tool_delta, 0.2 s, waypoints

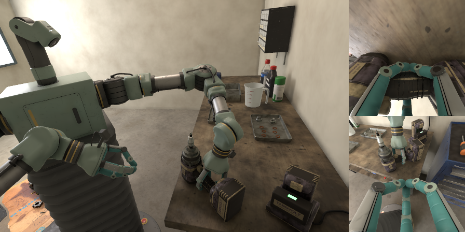R -170 383 427, 80 59 14, -19 47 -86, 2, tips 0 -12 144, 7 1 144, -8 3 144. L 68 564 514, -30 96 1, 86 27 -42, 21, tips 0 14 143, 6 3 144, -30 -17 146. Camera 596, -5 45 89, 99 11 0

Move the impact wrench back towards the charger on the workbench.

R500500500500500500512t500522486i474485476m527485477 L498500496500500500484t500482489i471508477m537521479
